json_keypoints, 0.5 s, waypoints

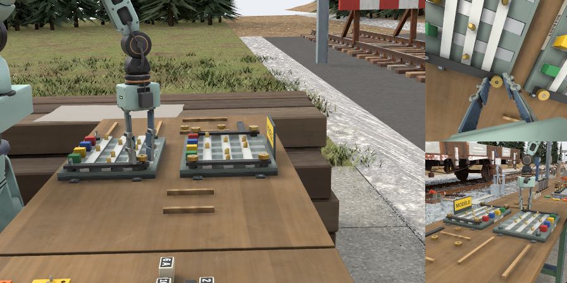R 413 -1 63, -1 -1 -100, 85 53 -1, 37. Base. Camera 573 -1440 439, 2 97 -24, 100 -2 -2
{"arm": {"points": [413.6, -0.4, 182.9, 388.7, -16.7, 63.2, 437.2, 13.9, 62.6]}, "base": [0.0, 0.0, 0.000]}

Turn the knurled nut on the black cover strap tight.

{"arm": {"points": [413.9, -0.9, 182.0, 404.7, -19.5, 62.2, 421.7, 16.0, 61.8]}}
